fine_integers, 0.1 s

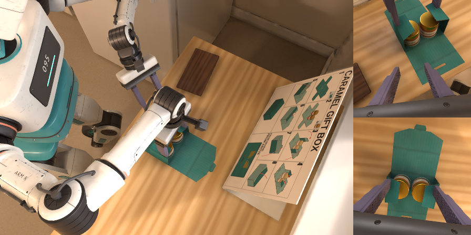R 485 -128 79, 0 0 -100, -50 -87 0, 101. L 416 1 50, 33 -43 -84, -76 -64 3, 58. Base. Camera 526 -416 925, -4 39 -92, 100 3 -3
48473,-12752,7947,-30315,8106,-49,10109,41615,90,5015,25307,-11617,7176,5775,0,0,0

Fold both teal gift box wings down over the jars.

48464,-12768,7805,-30320,8102,-53,10111,39595,-1705,3471,27526,-8521,7399,5775,-1,3,4
